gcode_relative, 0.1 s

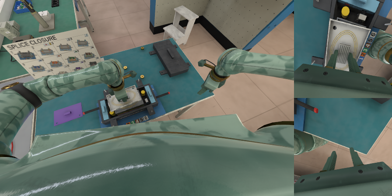R 332 -334 143, 1 1 -100, 77 -64 0, 42. L 337 98 129, -2 0 -100, -95 -30 2, 31. Base. Camera 104 -7 615, 40 -4 -92, -10 -99 0

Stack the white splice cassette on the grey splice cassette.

T2 G91 G1 X-0.8 Y-3.1 Z-5.3 A0.4 B0.0 C-0.6 S0.3
